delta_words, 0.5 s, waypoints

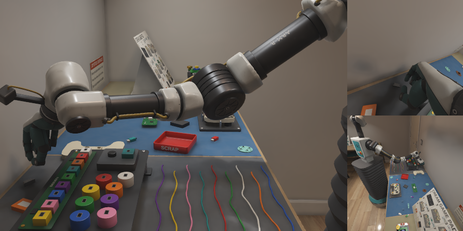R -307 326 653, -15 98 -13, -63 0 77, 4, tips 17 33 107, 19 60 108, 7 44 74, -10 41 66, -22 39 59. Base. Camera 372, 0 31 95, 100 0 0

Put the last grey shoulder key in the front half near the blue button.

R right 3 down 35 near 7 tipaway 0 open 2t500499500i499502500m499500500r500501500l500500500 B500500500
